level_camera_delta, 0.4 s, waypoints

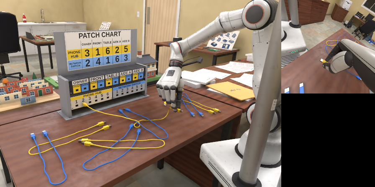R 180 428 949, 15 98 -9, -54 1 -84, 0, tips 25 50 177, 23 79 177, 9 64 88, -15 61 79, -32 60 72. Base. Camera 508, 1 36 93, 100 -2 0

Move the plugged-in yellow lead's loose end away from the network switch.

R521523481499458498500t503538483i507465482m500500500r500500499l501500500 B500500500
